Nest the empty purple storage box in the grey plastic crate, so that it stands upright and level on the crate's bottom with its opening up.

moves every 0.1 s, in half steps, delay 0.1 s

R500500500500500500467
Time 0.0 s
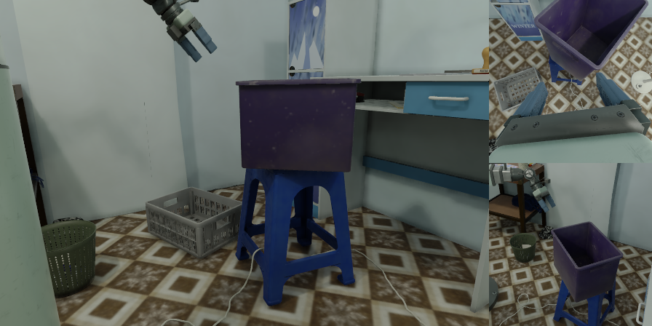C514 R471477516559577522555482418094e424432481

R508500497501502502500
R516500492504504505500
R533502486508508510500
R549502478512514515500
R560500472513518519500
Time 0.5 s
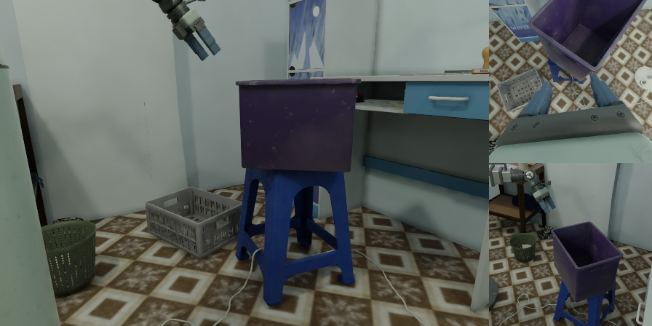C514 R476477514556580523552488415069e429432480

R567500467514520520500
R570502466515520522500
R572502465515522522500
R572502465512522521500
R574504464510522522500
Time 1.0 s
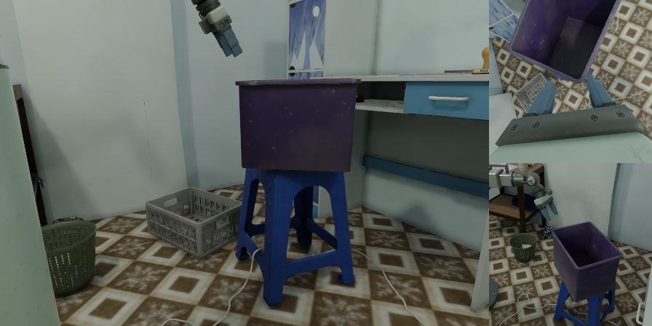C514 R495477504543587525535509407061e450428473

R574504464511524524500
R572504465511524524500
R572506463510524522500
R572508465510524522500
R571510467508522523500
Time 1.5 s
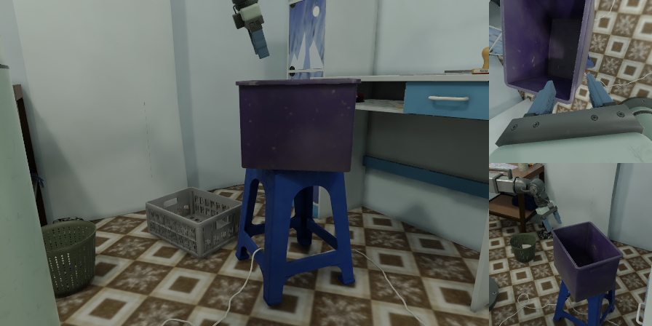C514 R515479494529592526510524403061e476427465

R573514467506524523500
R566520471506522521500
R558526479505520519500
R539526490503516514500
R522524496502512510500
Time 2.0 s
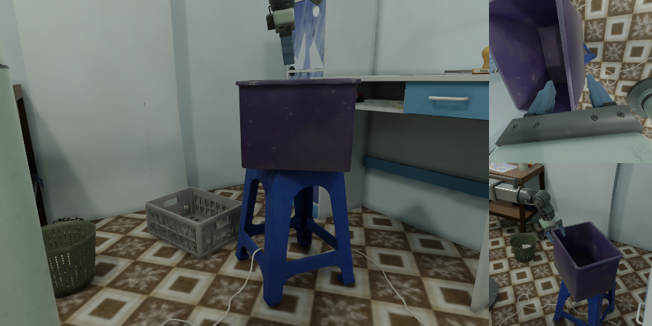C514 R533484487516595527484530406061e500429459

R509516501
R503506501501502502500
hold
hold
R500502500
R501512504
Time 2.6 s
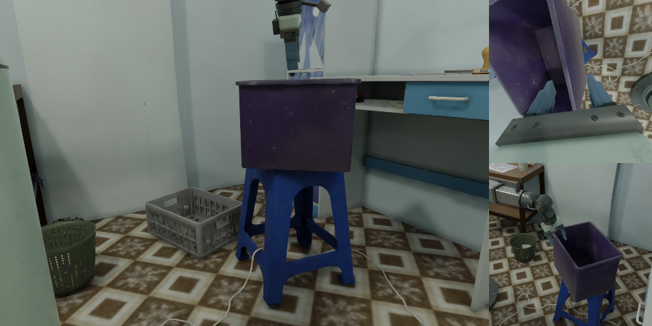C514 R535487487513595528479530407061e505432459

R503526509
R504542518
R505556524
R507564525499500498500
R506564521
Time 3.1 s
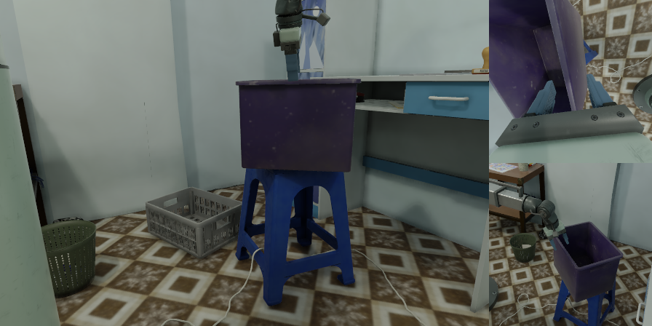C514 R535496491513595528479530407061e506440462

R506554517
R507540512
R505530509
R502522506
R501512504
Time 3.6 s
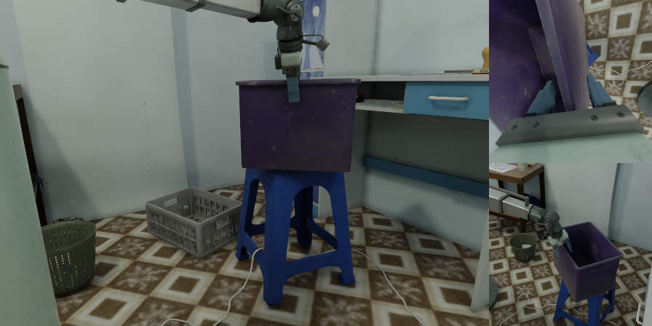C514 R537509495514595527480530407061e508451467

hold
hold
hold
R499500498498500501460
R499500498498500501460
R500500500500500500460
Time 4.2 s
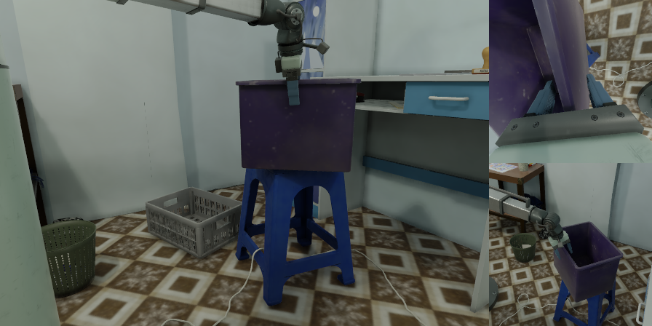C514 R537511495514595527479529407061e508453467

hold
hold
R500500500500500500460
R500500500500500500460
R500500500500500500466
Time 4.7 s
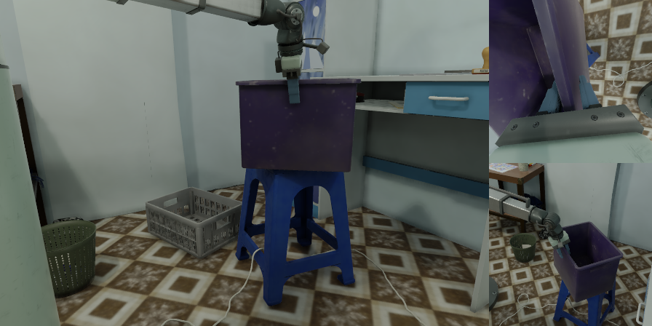C514 R537511495514595527480529407030e508453467

hold
hold
R500494504
R499484503
R497466503
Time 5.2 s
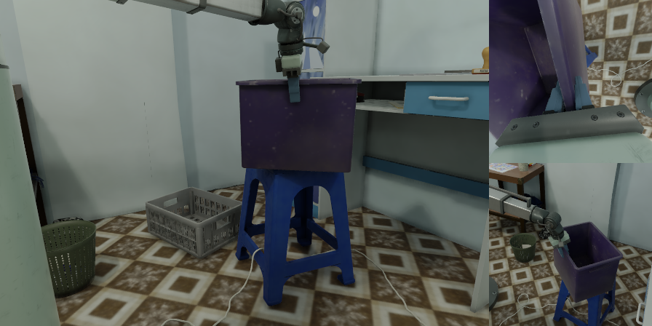C514 R537510495513596524479526406020e508452468

R496446508
R494430513
R487434516
R482448515
R484468514
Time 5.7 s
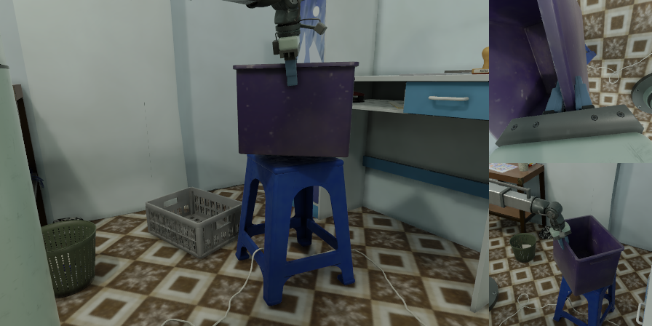C514 R535498497513597522479525405020e507442471

R491480512
hold
hold
R501490502516500496500
R499490503518500496500
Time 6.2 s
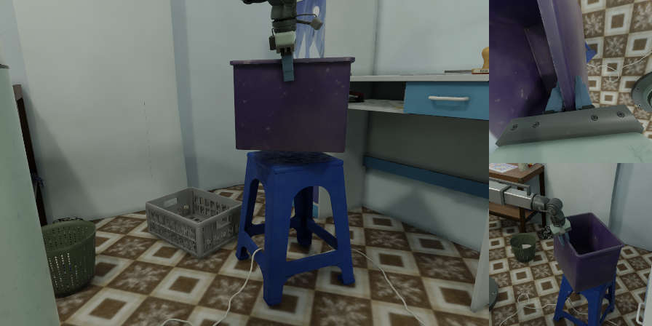C514 R533496499513597522479525405020e505439472

R499490503518500496500
hold
hold
R488490513
R473490525514502497500
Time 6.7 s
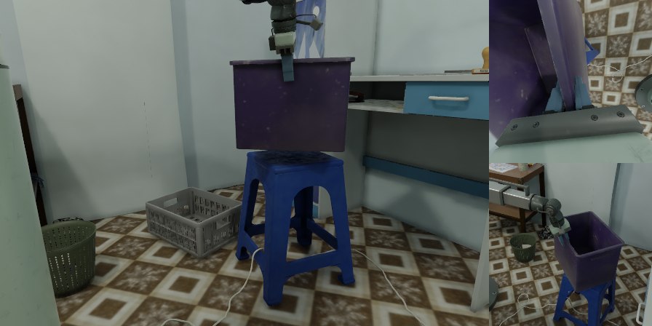C514 R533496499514596525479528406020e504439471

R453490541
R440490552515502499500
R428490565513502500500
R423490569513504500500
R420490572513504500500
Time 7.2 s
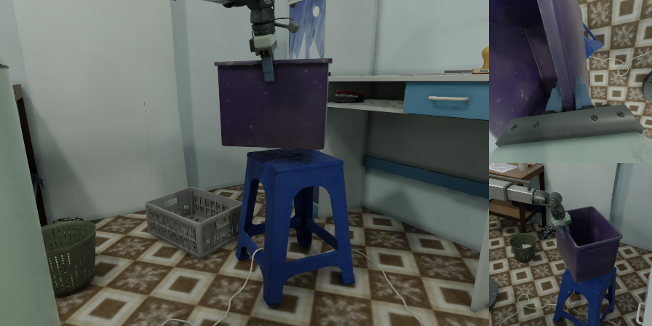C514 R518496512514596525475528407020e492439480

R419488570515506499500
R419488570514506497500
R419490570512506498500
R419490570511506500500
R421490569513506500500
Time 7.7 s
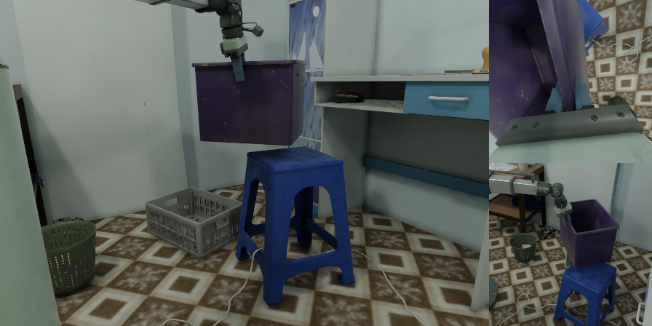C514 R496495531516596524468528409020e472439497

R423490569512508498500
R420490572511510496500
R421488569512508498500
R421488569512506498500
R422490571512506498500
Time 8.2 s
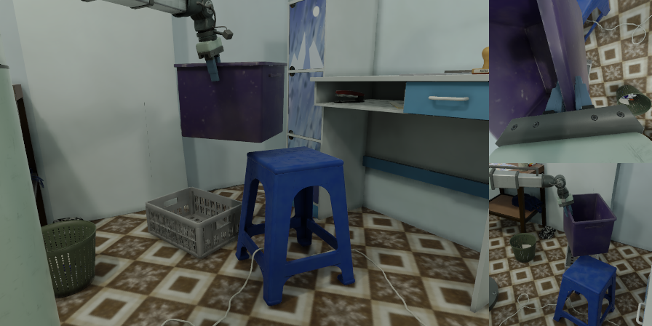C514 R474495550517596521459527413020e453439514

R422490571511508496500
R422490571511508496500
R420490572511508496500
R421496569512508498500
R421502569511508496500
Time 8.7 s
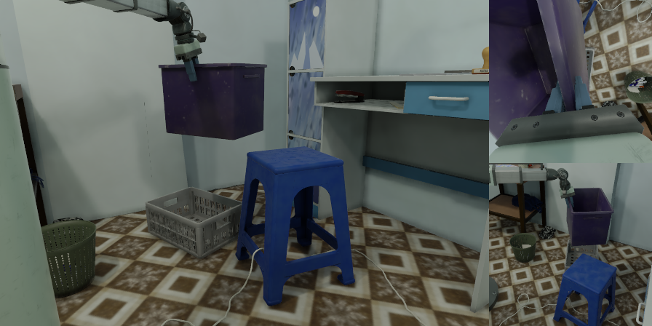C514 R452495569518596519451526417020e434438533

R425512568509508497500
R429524567509508497500
R434538563511508494500
R440550556511506494500
R446564550509506495500
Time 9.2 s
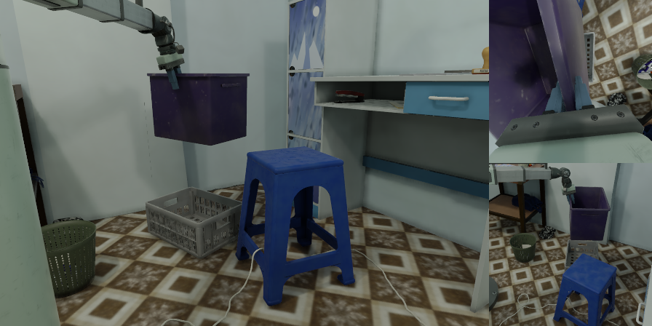C514 R432504587520596518443526422020e416445551

R452570543509506495500
R462578535509506495500
R468584529508506493500
R477586523508504493500
R482590520510504492500
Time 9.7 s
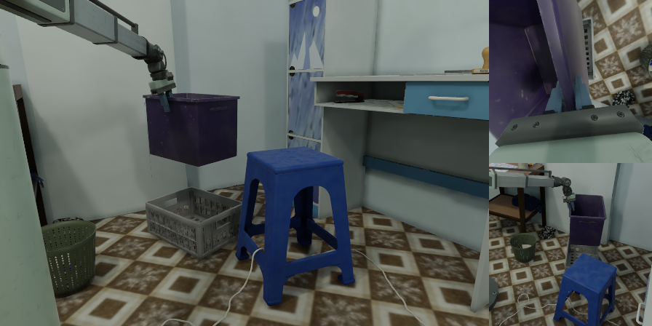C514 R421529597520597516438525426020e405465563

R488590513
R492594507
R495594504
R499592503
R501584502
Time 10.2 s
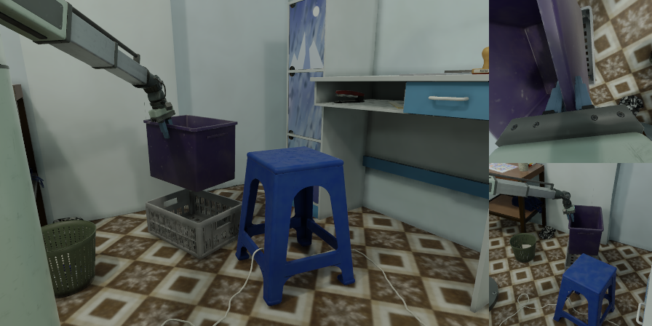C514 R418557600520597516437525426020e402491567

R502572499
R503550501
R503526501
R501508502
hold
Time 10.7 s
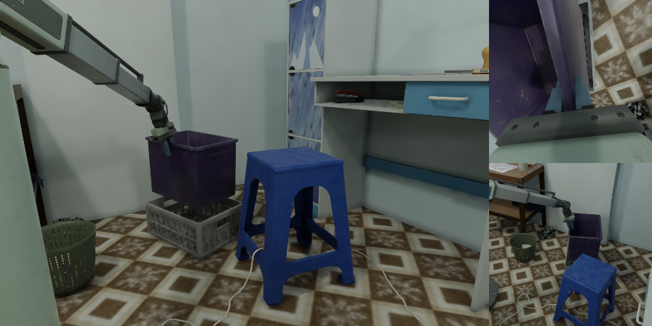C514 R418574600520597516437525426020e402509568

hold
R503488501507500491500
R503490501
R503490501507500491500
R501490502509500490500
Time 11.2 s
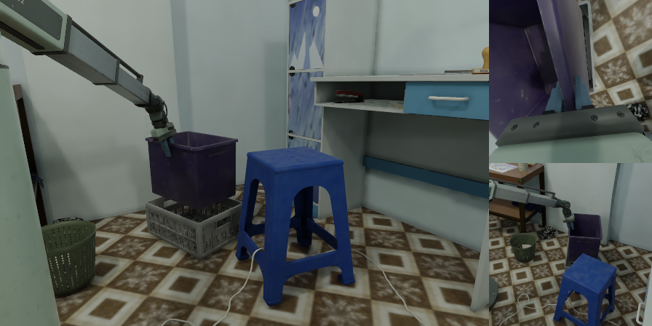C514 R418574600521597515437525426020e402509568

hold
hold
R503492501508500493500
R503490501
R501498502507502491500
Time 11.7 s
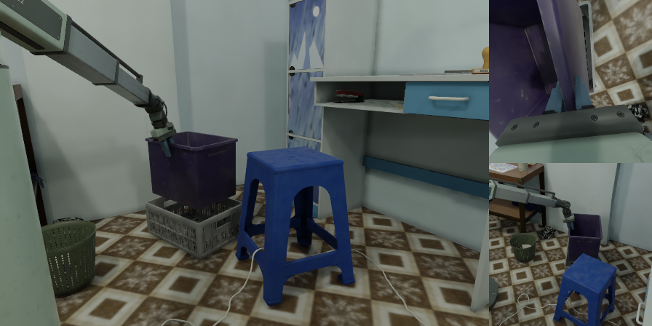C514 R418575600521597515438525426020e401509568

R499512503
R497526503
R497530503
R497534503
R500534500
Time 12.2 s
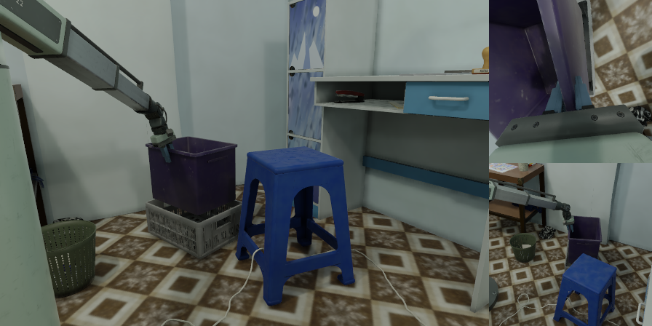C514 R417582600522597514437525426020e400515569

R500540500
R503550501
R503560501
R503562501
R501564502
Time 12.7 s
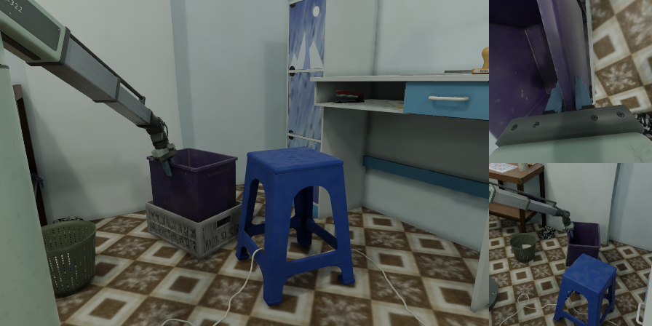C514 R417599600522597514437525426020e400529570

R500564500
R500562500
R502564499
R503550501
R503534501507500491500
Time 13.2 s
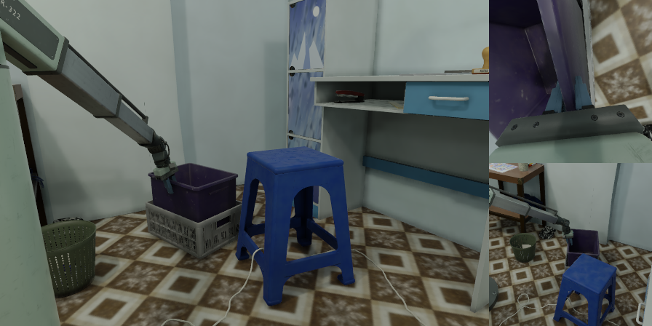C514 R417619600522597514437525426020e400548571

R501516502
R501510502
R503506501
R503504501
R502500499
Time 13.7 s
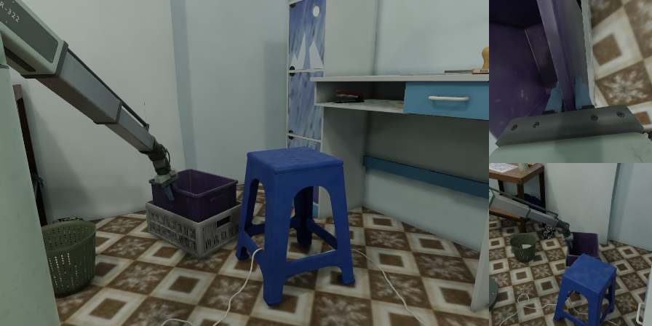C514 R417626600523596514438526426020e400556571

R500496500
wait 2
R500492500508500493500
hold
R500492500
hold
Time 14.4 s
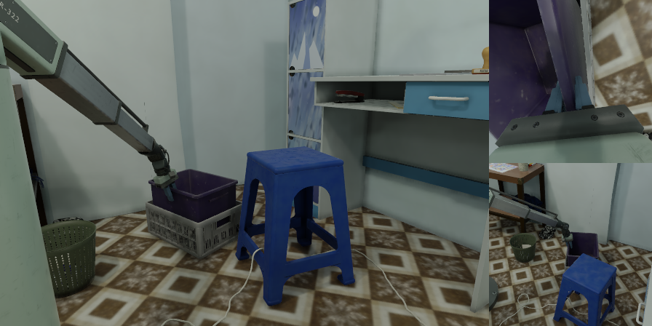C514 R416626600523596515438526426020e400557571

R500492500
hold
R500492500
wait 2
R503500501500500500540
R503500501500500500540
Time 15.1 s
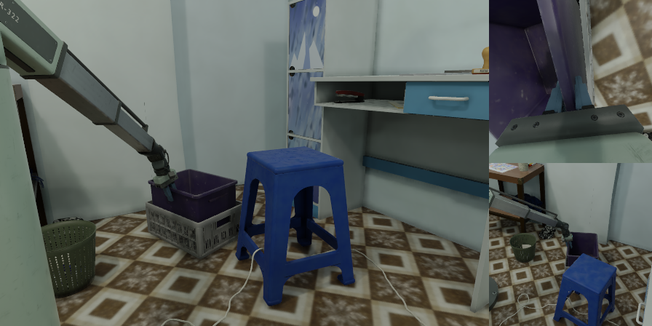C514 R416626600523596514438526426020e399557570

R502500499501500497540
R499498498503500497540
R500500500503500497535
hold
R500502500500500500500
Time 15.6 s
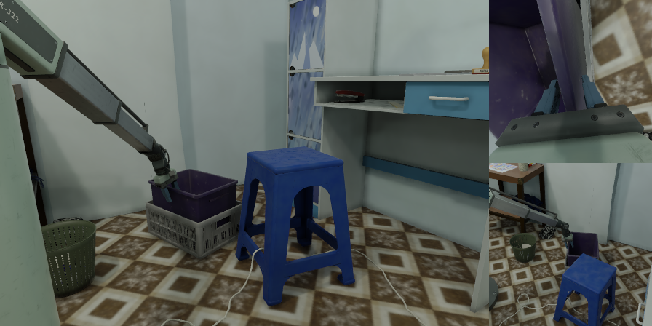C514 R416626600523596515438526426048e400557571

hold
hold
hold
R500496500498500501500
R500486500
R495468498498502501500
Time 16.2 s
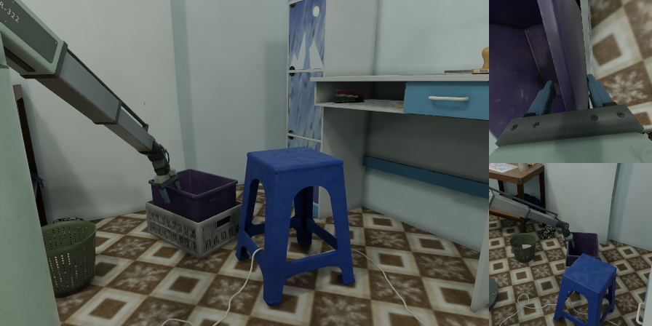C514 R416625600523596514438525426061e400556571

R489448493
R483432489
R480418486
R480414486
R480412486
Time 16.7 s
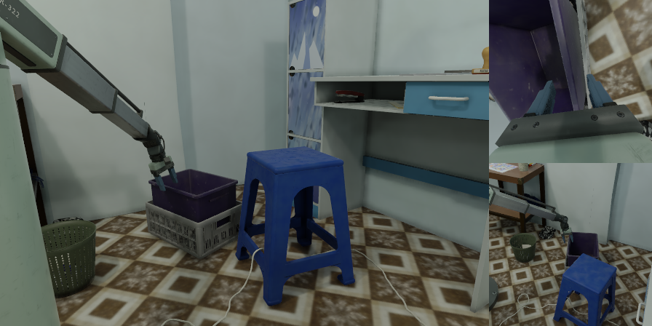C514 R412608597523596513437525426061e397542569

R481416488
R483428489
R486446492
R490462495
R495478498
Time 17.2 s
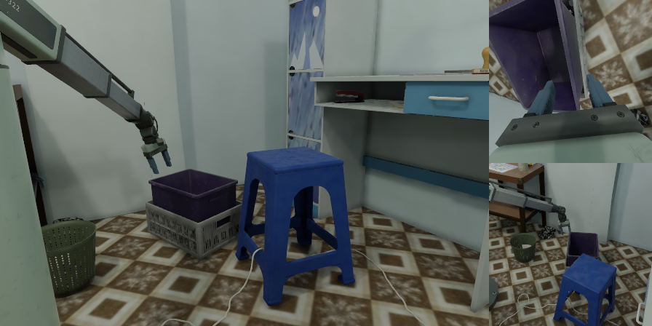C514 R408589595523596513437525426061e392523565

R499492498
hold
hold
hold
hold
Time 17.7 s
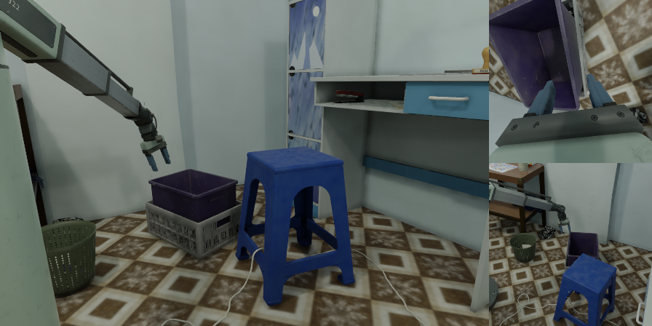C514 R408587594523597513437525426061e392520564

hold
hold
hold
hold
hold
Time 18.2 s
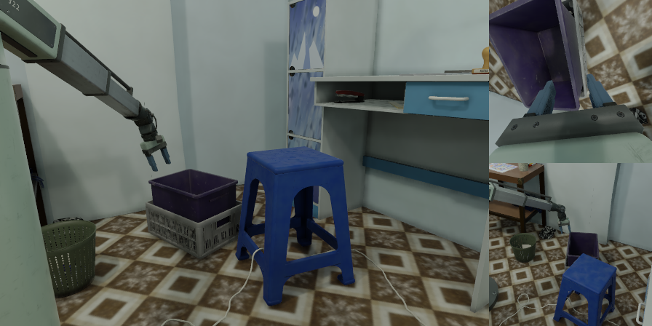C514 R408587594523597513437525426061e392520564

done
